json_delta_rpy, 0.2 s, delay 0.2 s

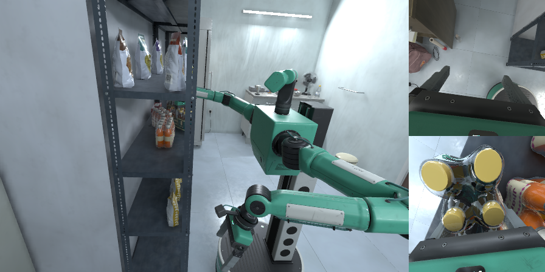R 588 -609 1031, 1 -1 -100, 76 65 0, 90. L 397 529 951, 39 0 -92, -1 -100 -1, 110. Base. Camera 515 981 1518, -7 -92 -38, -100 5 6

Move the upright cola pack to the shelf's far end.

{"right": {"position": {"x": -10.5, "y": 24.3, "z": -0.1}, "rotation": {"roll": 0.1, "pitch": 0.2, "yaw": -2.5}, "grip": 0.73}}
